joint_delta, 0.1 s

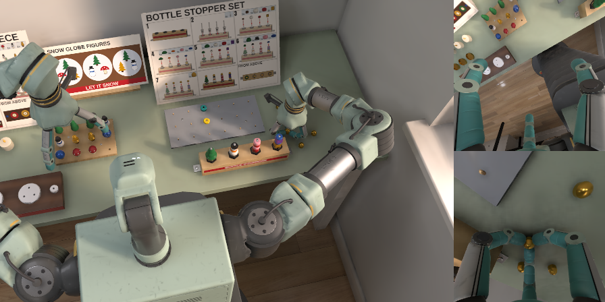R joints 91 65 -117 93 -112 76 -94, 457 -451 2, 0 0 -100, 18 -98 0, 13, tips 0 -15 132, 12 7 132, -13 7 132. L joints 119 38 -78 117 -103 131 -51, 351 152 375, 0 0 -100, 0 -100 0, 142, tips 0 82 147, 71 -41 147, -71 -41 147. Torso joints 348. Base. Camera -248 -54 1315, 45 -13 -88, -22 -98 3

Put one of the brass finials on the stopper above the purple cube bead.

R547517502523499551479487t500504498i494497496m506497497 L500500500500500500500500 B500500500
